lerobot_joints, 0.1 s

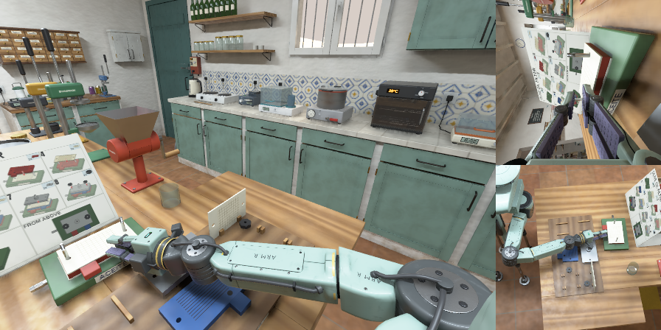R joints 97 100 -97 129 -4 -3 7, 749 -84 963, 86 48 -19, -17 -10 -98, 13. Torso joints 606. Base. Camera 227 -58 1368, 70 -57 -43, -63 -77 0
{"j1.pos": 96.6, "j2.pos": 99.6, "j3.pos": -96.9, "j4.pos": 129.4, "j5.pos": -3.8, "j6.pos": -2.8, "j7.pos": 7.2, "grip.pos": 11, "t1.pos": 605.5, "forward.pos": 0.0, "left.pos": 0.0, "turn_left.pos": 0.0}

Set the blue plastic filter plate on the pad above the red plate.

{"j1.pos": 97.8, "j2.pos": 106.1, "j3.pos": -93.8, "j4.pos": 128.2, "j5.pos": -4.4, "j6.pos": 4.2, "j7.pos": 6.5, "grip.pos": 44, "t1.pos": 605.6, "forward.pos": 0.0, "left.pos": -0.1, "turn_left.pos": 0.0}
